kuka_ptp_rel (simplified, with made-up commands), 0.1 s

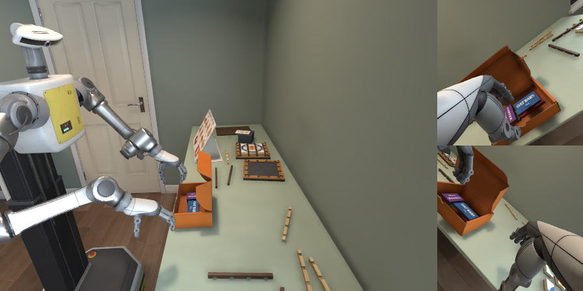R joints 1 61 -28 127 24 -54 43, 520 -354 934, 10 2 -99, 97 20 10, 104, tips 9 -10 133, 25 113 134, 7 113 136, -12 114 131. L joints 38 6 -59 104 1 -102 70, 553 -83 960, 0 0 -100, -100 0 0, 55, tips 13 -15 134, 25 -86 136, 6 -86 136, -12 -87 132. Torso joints 836. Base. Camera 729 -1031 1524, 3 92 -39, 100 -5 -2

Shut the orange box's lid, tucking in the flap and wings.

R: PTP_REL {A1 1.02, A2 -1.40, A3 -0.36, A4 -1.40, A5 0.60, A6 1.40, A7 -0.28}
R: GRIP(94.0)
R: SET_thumb({thumb_x 0.5, thumb_y 4.1, thumb_z 0.1})
R: SET_index({index_x 0.0, index_y -4.6, index_z 0.1})
R: SET_middle({middle_x 0.0, middle_y -3.4, middle_z 0.0})
R: SET_ring({ring_x 0.0, ring_y -3.1, ring_z 0.0})
L: PTP_REL {A1 0.67, A2 0.79, A3 0.41, A4 1.65, A5 -0.01, A6 -0.56, A7 -0.58}
L: GRIP(46.8)
L: SET_thumb({thumb_x 0.6, thumb_y -2.5, thumb_z 0.0})
L: SET_index({index_x 0.0, index_y 2.1, index_z 0.0})
L: SET_middle({middle_x 0.0, middle_y 2.1, middle_z 0.0})
L: SET_ring({ring_x 0.0, ring_y 2.4, ring_z 0.0})
